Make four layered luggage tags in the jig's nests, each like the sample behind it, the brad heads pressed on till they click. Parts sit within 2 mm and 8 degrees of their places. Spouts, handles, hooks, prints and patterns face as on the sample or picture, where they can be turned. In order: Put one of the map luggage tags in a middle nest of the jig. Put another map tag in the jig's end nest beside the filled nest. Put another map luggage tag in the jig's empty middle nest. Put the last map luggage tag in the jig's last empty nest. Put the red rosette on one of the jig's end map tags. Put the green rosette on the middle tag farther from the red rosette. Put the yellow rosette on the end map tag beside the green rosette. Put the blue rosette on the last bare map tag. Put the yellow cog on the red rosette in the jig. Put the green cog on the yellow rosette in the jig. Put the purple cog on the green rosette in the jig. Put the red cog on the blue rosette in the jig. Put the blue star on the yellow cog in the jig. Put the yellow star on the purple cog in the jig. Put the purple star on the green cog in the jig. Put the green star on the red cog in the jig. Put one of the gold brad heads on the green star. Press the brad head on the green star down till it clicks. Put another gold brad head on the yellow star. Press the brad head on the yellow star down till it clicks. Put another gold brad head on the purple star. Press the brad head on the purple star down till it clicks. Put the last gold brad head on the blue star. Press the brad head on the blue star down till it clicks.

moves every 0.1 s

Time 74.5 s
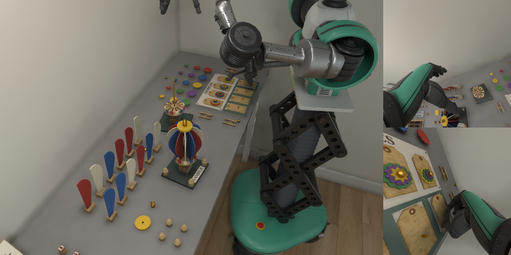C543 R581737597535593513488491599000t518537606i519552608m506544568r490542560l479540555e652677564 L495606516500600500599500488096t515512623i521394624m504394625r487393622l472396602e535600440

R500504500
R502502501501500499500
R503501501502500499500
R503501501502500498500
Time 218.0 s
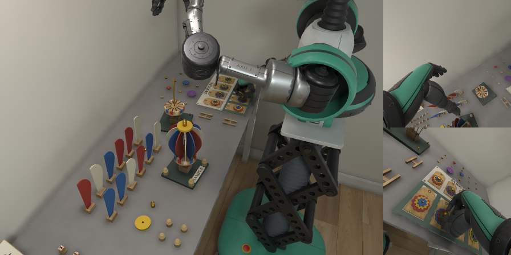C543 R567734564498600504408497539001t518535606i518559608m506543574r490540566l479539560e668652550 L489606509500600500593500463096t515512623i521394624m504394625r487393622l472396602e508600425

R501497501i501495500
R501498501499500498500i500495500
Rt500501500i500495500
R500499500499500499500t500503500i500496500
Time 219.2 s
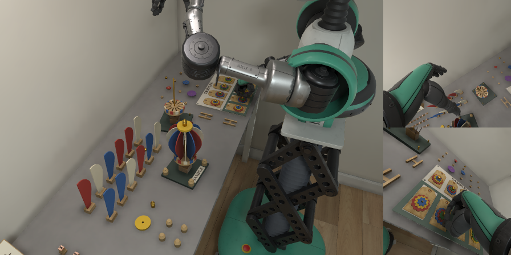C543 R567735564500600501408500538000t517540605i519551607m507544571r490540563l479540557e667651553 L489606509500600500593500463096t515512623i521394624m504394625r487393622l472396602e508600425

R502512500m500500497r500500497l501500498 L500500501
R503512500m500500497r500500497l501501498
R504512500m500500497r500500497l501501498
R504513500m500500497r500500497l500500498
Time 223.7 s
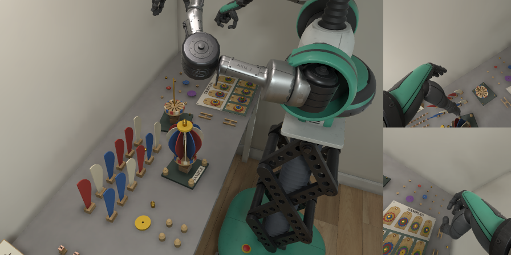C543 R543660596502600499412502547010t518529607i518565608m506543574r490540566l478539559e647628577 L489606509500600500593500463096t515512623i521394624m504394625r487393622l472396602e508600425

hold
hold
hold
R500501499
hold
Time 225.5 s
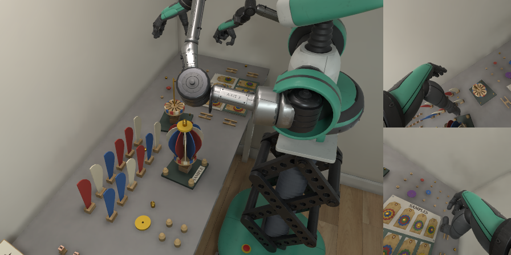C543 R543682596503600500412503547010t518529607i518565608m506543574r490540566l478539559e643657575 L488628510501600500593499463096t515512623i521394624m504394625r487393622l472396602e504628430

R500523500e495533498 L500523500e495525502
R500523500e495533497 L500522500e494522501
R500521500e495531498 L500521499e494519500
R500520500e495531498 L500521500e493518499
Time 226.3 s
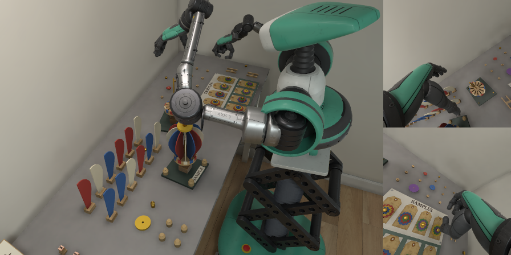C543 R542699596503600499412503547010t518529607i518565608m506543574r490540566l478539559e640684573 L488645510501600500593499463096t515512623i521394624m504394625r487393622l472396602e499645430

R500521500e494532498 L501521499e492517499
R500520500e493533497 L501520499e492517499
R500519500e493533497 L501519500e493516499
R500516500e493530498 L501515500e493514500
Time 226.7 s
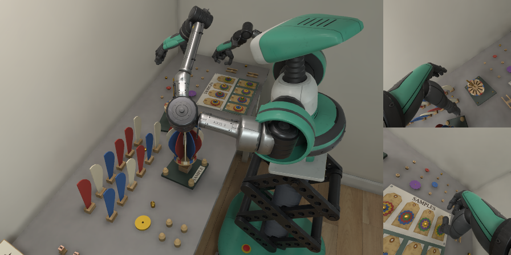C543 R542708596503600499412503547010t518529607i518565608m506543574r490540566l478539559e637697572 L489654510501600500593499463096t515512623i521394624m504394625r487393622l472396602e496652429

R501510500e492525500 L502509499500500501500e494510501
R501504499500500500500e494517500 L502503499
R501499500
L501498500
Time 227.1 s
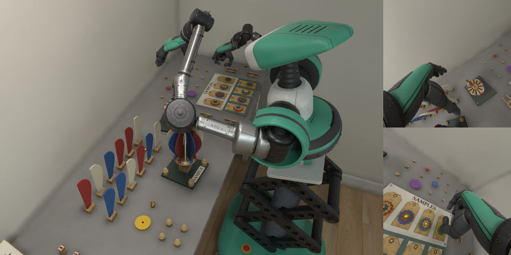C543 R543710596503600500412502548010t518529607i518565608m506543574r490540566l478539559e635705572 L489656509500600500593500463096t515512623i521394624m504394625r487393622l472396602e495654430

R501501500500500500500
hold
L499502500
R496502500
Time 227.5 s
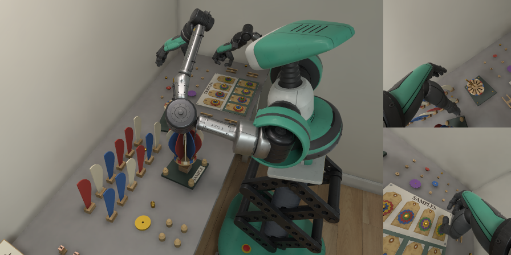C543 R543710596502600500412502548010t518529607i518565608m506543574r490540566l478539559e635705572 L489656509500600500593500463096t515512623i521394624m504394625r487393622l472396602e495654430

R489504502500498500500
R477506505500496500500
R462510508500494501500
R452513510500493501500
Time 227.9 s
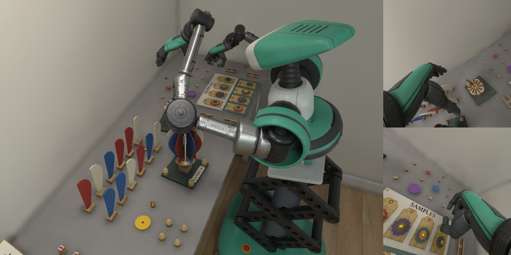C543 R531713598502600500409502542010t518529607i518565608m506543574r490540566l478539559e631699577 L489656509500600500593500463096t515512623i521394624m504394625r487393622l472396602e495654430

R451514510500494501500
R453514512500495501500e467481516
R451514513500494501500e453511504
R445514513500493502500e441527495
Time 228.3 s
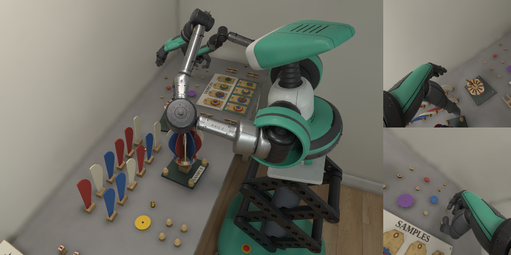C543 R512719604503600499406503534010t518529607i518565608m506543574r490540566l478539559e617693584 L489656509500600500593500463096t515512623i521394624m504394625r487393622l472396602e495654430

R441515511500492502500
R440514511500493502500
R441514511501493501500
R442515512501493501500
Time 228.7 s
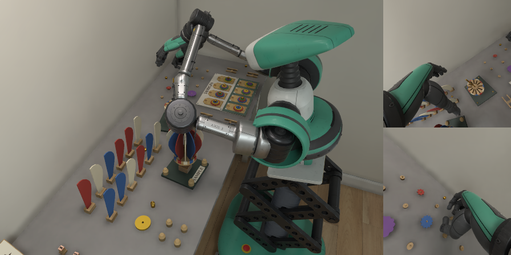C543 R492724609502600498403503526010t518529607i518565608m506543574r490540566l478539559e591699580 L489656509500600500593500463096t515512623i521394624m504394625r487393622l472396602e495654430

R444517512501493501500
R447520511501493502500
R459521508501494502500
R474521505501495501500
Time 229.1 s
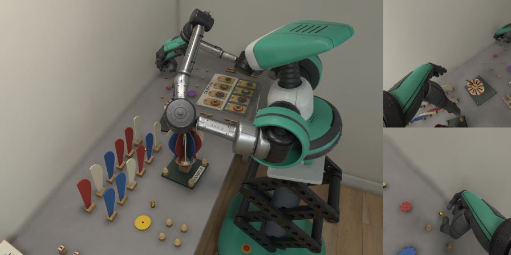C543 R471733614502600498401502515010t518529607i518565608m506543574r490540566l478539559e568694573 L489656509500600500593500463096t515512623i521394624m504394625r487393622l472396602e495654430

R488516502
R495510500
R499505500
R500503500
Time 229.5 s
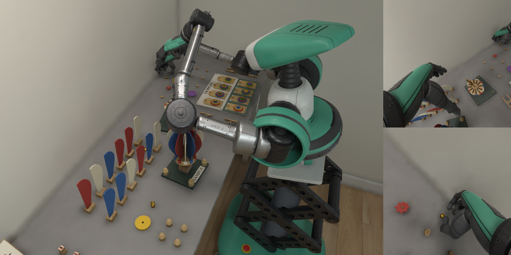C543 R469737615501600498401502514010t518529607i518565608m506543574r490540566l478539559e563692570 L489656509500600500593500463096t515512623i521394624m504394625r487393622l472396602e495654430

hold
hold
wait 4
R501504499
R502507499
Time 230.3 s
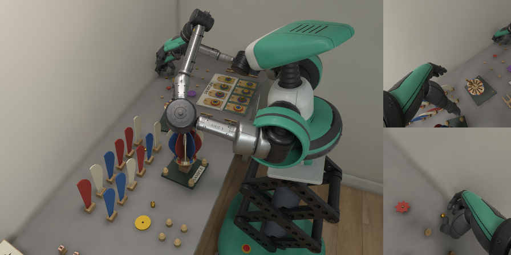C543 R469738614501600499401501514010t518529607i518565608m506543574r490540566l478539559e563692570 L489656509500600500593500463096t515512623i521394624m504394625r487393622l472396602e495654430

R502511499
R501511500
R500510499
R500506500t500503500i500497500
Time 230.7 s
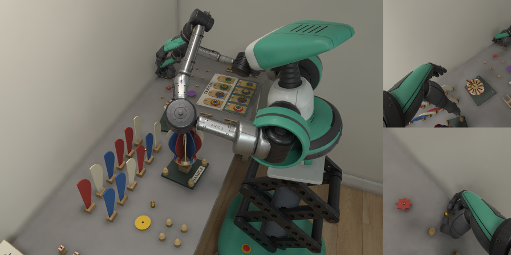C543 R469742614501600498401501514010t518529607i518564608m506543574r490540566l478539559e564694569 L489656509500600500593500463096t515512623i521394624m504394625r487393622l472396602e495654430

R500504500t500505500i500495500
R501503500
Rt500503500i501495500
Ri501495500
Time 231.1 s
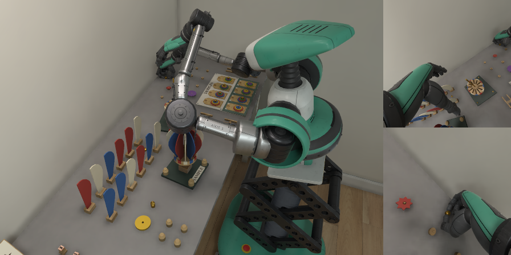C543 R469743614501600499401501514003t518534607i518560608m506543574r490540566l478539559e564694569 L489656509500600500593500463096t515512623i521394624m504394625r487393622l472396602e495654430

Rt500498500i500499500
Rt500500498i500499499m500500499r500500499
Rt500503497i500497498m500500497r500500497l501500497
hold
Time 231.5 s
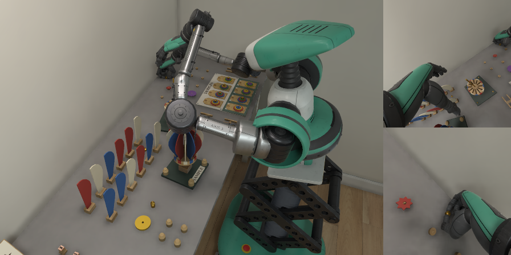C543 R469743614501600499401501514002t518534605i518558607m506543572r490540564l479539558e564694569 L489656509500600500593500463096t515512623i521394624m504394625r487393622l472396602e495654430

Rt501504499i501496499m500500497r500500497
Rm500500497r500500497l501501498
Rm500500497l501501498
R500500500t500504499i500496499m500500497r500500497l500500498
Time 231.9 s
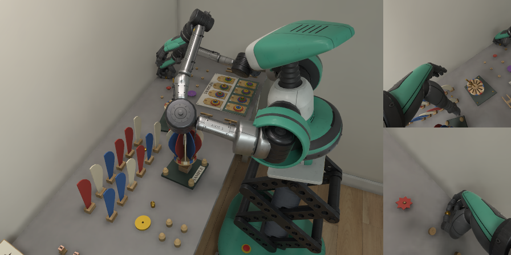C543 R469743614501600499401501514001t518534606i519558607m506543568r490540561l479540555e564694569 L489656509500600500593500463096t515512623i521394624m504394625r487393622l472396602e495654430

R500499500m500500497l500500498
R500496500m500500497r500501497l500500498
R500493500
R502487499500499500500t501505498i501495498m500501498r500501498l500501498
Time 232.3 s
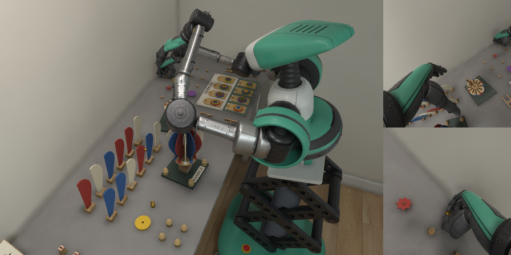C543 R469741614501600499401502514001t518534606i518558608m506544565r490541558l479540553e564694570 L489656509500600500593500463096t515512623i521394624m504394625r487393622l472396602e495654430

R506479498500497500500
R517474495500496500500
R532473490500494500500m500501499r499501499l500501499
R546478485500493500500
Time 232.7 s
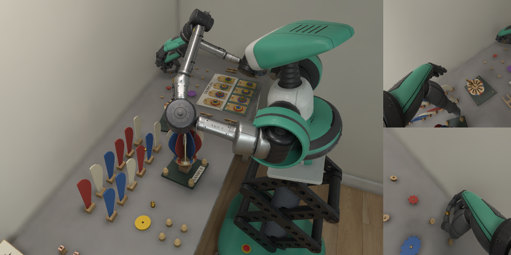C543 R478731612501600500400501508002t518534606i519557608m506545563r490542556l478541551e572697574 L489656509500600500593500463096t515512623i521394624m504394625r487393622l472396602e495654430

R553483483499492500500
R556489482499492499500e560507517
R557493482499492499500
R557496482498492499500
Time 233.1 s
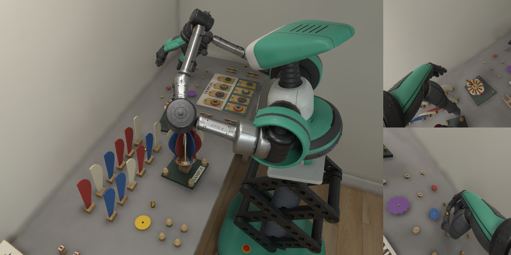C543 R500727604501600501400501497002t518534606i519557608m506545563r490542556l478542551e597701580 L489656509500600500593500463096t515512623i521394624m504394625r487393622l472396602e495654430

R558498482498492499500
R558499482498492499500e560489503
R557499481499492499500e556495495
R556500481499492499500e550504487
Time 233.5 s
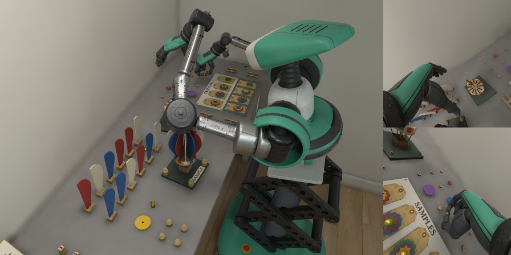C543 R522726596501600500401501486002t518534606i519557608m506545563r490542556l478542551e621698581 L489656509500600500593500463096t515512623i521394624m504394625r487393622l472396602e495654430

R556500481499492499500e545515479
R557500482499493499500
R558500483500493499500
R558499484500493499500
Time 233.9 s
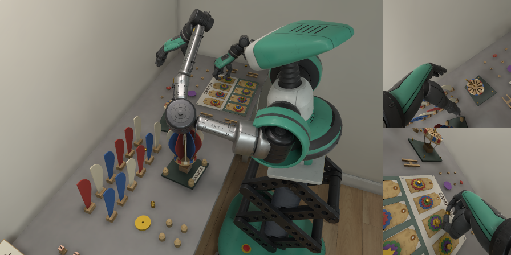C543 R545726589501600501403501476002t518534606i519557608m506545563r490542556l478542551e638706570 L489656509500600500593500463096t515512623i521394624m504394625r487393622l472396602e495654430

R557500483500492498500
R556503483500492498500
R555507484500492499500
R547511486499493499500
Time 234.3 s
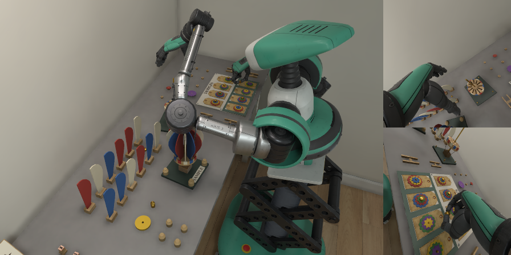C543 R564727582502600502406502467002t518534606i519557608m506545563r490542556l478542551e650713553 L489656509500600500593500463096t515512623i521394624m504394625r487393622l472396602e495654430

R533516490499495499500
R518516494499497499500
R507513498
R502508500500499499500
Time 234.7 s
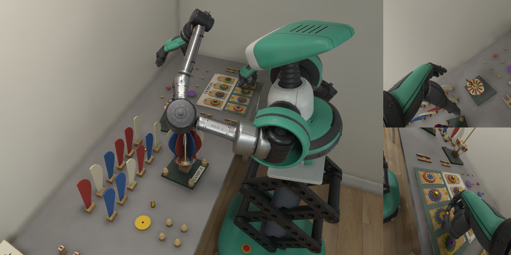C543 R573734579502600501408502462002t518534606i519557608m506545563r490542556l478542551e655714543 L489656509500600500593500463096t515512623i521394624m504394625r487393622l472396602e495654430

hold
R500501500
hold
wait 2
Rt501504499i501495497r500501500
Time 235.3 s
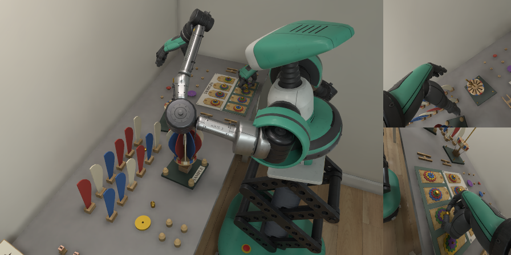C543 R573734579503600501408503461002t518534606i519557608m506545563r490542556l478542551e655714544 L489656509500600500593500463096t515512623i521394624m504394625r487393622l472396602e495654430

hold
hold
R501501500499500503500
R501502500499500505500
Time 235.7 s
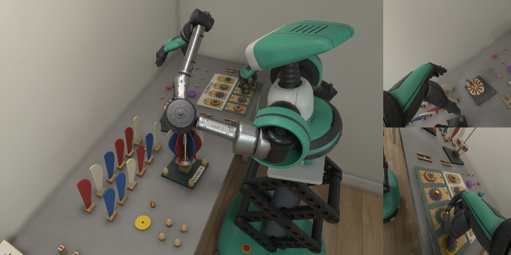C543 R573735579500600500408500461002t518534607i519557608m506545563r490543556l478542551e655715543 L489656509500600500593500463096t515512623i521394624m504394625r487393622l472396602e495654430

R501503500499501505500
R500503500499500503500
R500503500
R500502500t500503499i501496498
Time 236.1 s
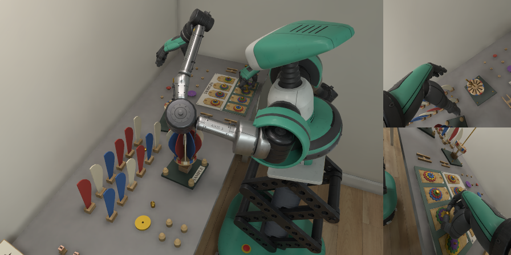C543 R573736579497600499408497461002t518534607i519557608m506545563r490543556l478542551e655716540 L489656509500600500593500463096t515512623i521394624m504394625r487393622l472396602e495654430

R500502500t500501499i500499499
Rt500499500i500501500
Rt500499500
Rt500498500i500502500
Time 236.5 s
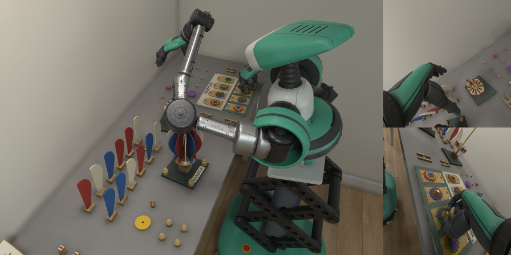C543 R573736579497600499408497461004t518533607i519559608m506545563r490543556l478542551e655716540 L489656509500600500593500463096t515512623i521394624m504394625r487393622l472396602e495654430

Rt500497500i500502500
Rt500496500i499503500
Rt500499500i499503500m500499504r500499502l500499501
Rm500500506r500500504l501498505
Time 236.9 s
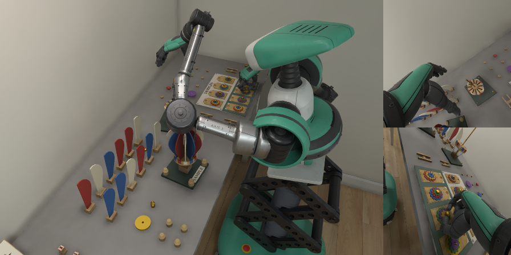C543 R573736579497600499408497461009t518529607i518562608m506545564r490543557l478541551e655716540 L489656509500600500593500463096t515512623i521394624m504394625r487393622l472396602e495654430

Rt499501500m500500506r500499504l500499504
Ri500501500m500500506r500497504l500499502
Rm500500502r500498504l501499504
R500498500m500500502r500498503l501499504
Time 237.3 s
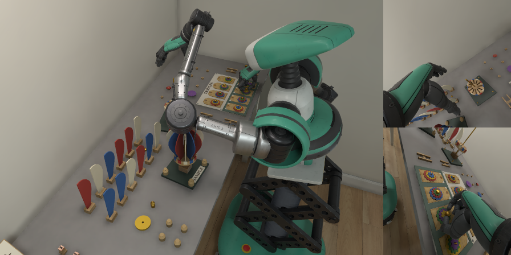C543 R573736579497600499408497461009t517530606i518563608m506545571r490540563l479539557e655716540 L489656509500600500593500463096t515512623i521394624m504394625r487393622l472396602e495654430

R500495499m500500502r500500502l501500504
R500493499t500505500i500495500m500499503r500501503l500500502
R500493500500500499500r500501502
R500495501500500498500i501495500
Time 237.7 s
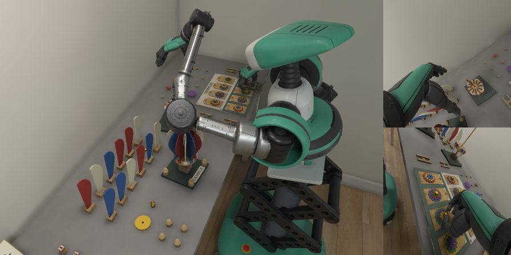C543 R573734579497600499408497461002t517534607i518559608m506544574r490540566l479539560e655716541 L489656509500600500593500463096t515512623i521394624m504394625r487393622l472396602e495654430

R500496501t500502500i501495500
R500498500501500498500i501495500
Rt500502500i500495500
R500500500500500498500t500502500i500495500
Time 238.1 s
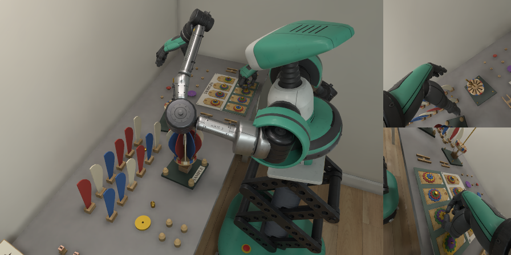C543 R573733579500600500408500461000t517537607i519553608m506544574r490540566l479539560e655715543 L489656509500600500593500463096t515512623i521394624m504394625r487393622l472396602e495654430

R500499500500500498500t500503500
R500500500t500504500
R500502500t500504499i500499499
R501504500t500502499
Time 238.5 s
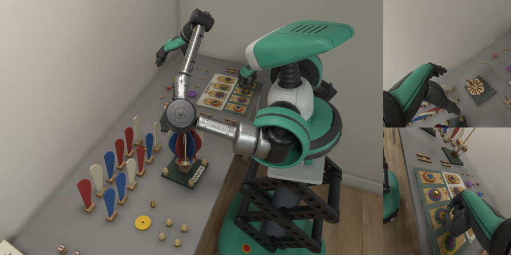C543 R573734579501600500408501461000t517540607i519552608m506544574r490540566l479539560e654715544 L489656509500600500593500463096t515512623i521394624m504394625r487393622l472396602e495654430

R501506500t501502498i501497498
R501508501t501504498i501495497m500500497r500500497l501500498
R501510501t501505497i501493496
R501512501m500500497r500500497l501500497
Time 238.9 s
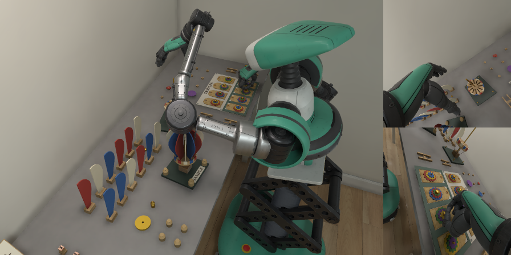C543 R573735579501600500408501461000t517540605i519551606m506544572r490540564l479539558e655715543 L489656509500600500593500463096t515512623i521394624m504394625r487393622l472396602e495654430

R502514501m500500497r500500497
R502515502i501495499m500500497l501500497
R502514501m500500497r500500497
R502515501m500500497l500500498
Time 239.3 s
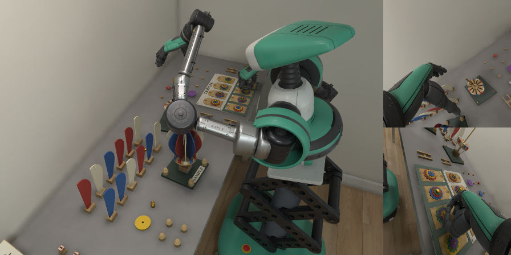C543 R573736580500600501408501461000t518539603i520550604m507544568r490540560l480539555e655715542 L489656509500600500593500463096t515512623i521394624m504394625r487393622l472396602e495654430

Rm500500497r500501497l500500498
Rm500500497l500501498
Rm500500497r500501498
Rm500501498l500501499
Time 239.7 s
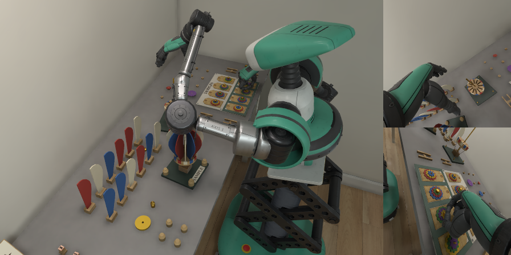C543 R573736580500600500408501461000t518539603i520550604m507544564r490541557l479540552e655715542 L489656509500600500593500463096t515512623i521394624m504394625r487393622l472396602e495655430

R502512501r499501499l500501499
R501505500m500501499
R500497500t500506500
R500493500t500502501i499500501m500500502r500500501l500500501
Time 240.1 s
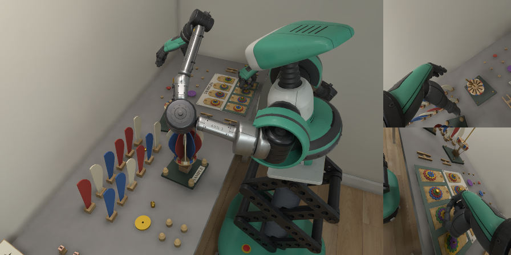C543 R573735580502600500408501461000t517540605i520550607m507545563r490542557l478541552e655715543 L489656509500600500593500463096t515512623i521394624m504394625r487393622l472396602e495655430

R500490501t500495501i499508501m500499506r501497503l501498503
R501487508502503501500t500490501i498514501m500498509r500499506l500499504
R502485518504506501500t500490501i498512501m500499505l500499504
R504488535505509502500m500500506r500500504
